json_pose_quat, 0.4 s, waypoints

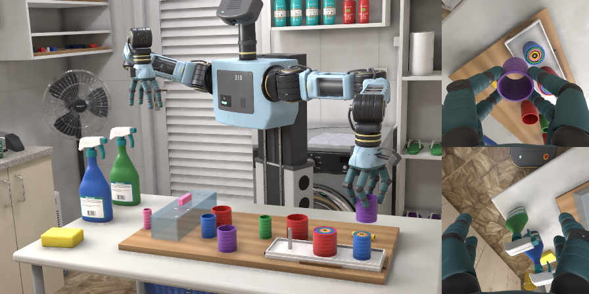R 373 -170 1168, 0 0 -100, 0 100 0, 112, tips 19 -66 131, 19 66 131, -19 66 131, -19 -66 131. L 277 691 994, -1 -2 -100, 100 -6 -1, 31, tips 19 24 130, 19 -23 131, -19 -24 131, -19 24 131. Base. Camera 1339 1514 1414, -59 -78 -21, -79 61 -4
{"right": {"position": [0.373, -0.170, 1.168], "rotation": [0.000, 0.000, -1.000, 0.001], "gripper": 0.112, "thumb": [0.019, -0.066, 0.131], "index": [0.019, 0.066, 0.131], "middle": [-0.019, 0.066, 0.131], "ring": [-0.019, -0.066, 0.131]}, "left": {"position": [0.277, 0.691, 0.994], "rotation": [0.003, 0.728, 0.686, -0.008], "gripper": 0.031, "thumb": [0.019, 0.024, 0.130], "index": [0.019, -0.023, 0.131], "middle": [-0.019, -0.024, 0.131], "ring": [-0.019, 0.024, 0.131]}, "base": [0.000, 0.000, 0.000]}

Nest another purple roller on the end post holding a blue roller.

{"left": {"position": [0.317, 0.709, 0.980], "rotation": [0.000, 0.736, 0.676, 0.000], "gripper": 0.016, "thumb": [0.018, 0.014, 0.128], "index": [0.019, -0.008, 0.126], "middle": [-0.019, -0.008, 0.126], "ring": [-0.019, 0.008, 0.126]}}
